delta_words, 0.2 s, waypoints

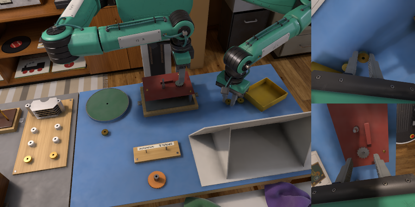R 45 647 697, -1 100 0, -14 0 99, 48. L 234 765 656, 1 100 1, -75 0 66, 24. Base. Camera 784, -5 76 65, 100 7 0

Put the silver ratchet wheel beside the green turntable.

R down 1 tipaway 0 L left 1 down 7 tipaway 0 close 24 B500500500
